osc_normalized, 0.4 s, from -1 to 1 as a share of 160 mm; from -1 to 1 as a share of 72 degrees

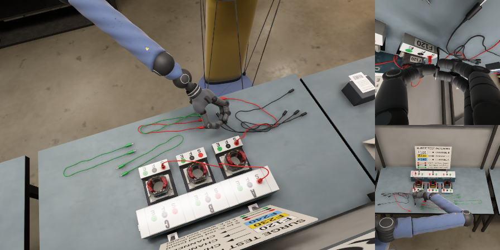R 709 -245 103, 48 58 -66, -73 68 6, 3, tips 0 -15 159, 15 10 160, -15 12 161. Base. Camera 1164 -423 992, -46 2 -89, 14 99 -5

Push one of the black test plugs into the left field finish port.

[0.129, -0.008, 0.051, 0.394, 0.240, -0.401, 1.00, 0.000, 0.000, 0.000, 0.000, 0.000, 0.000, 0.000, 0.000, 0.000, 0.000, 0.000, -0.001]
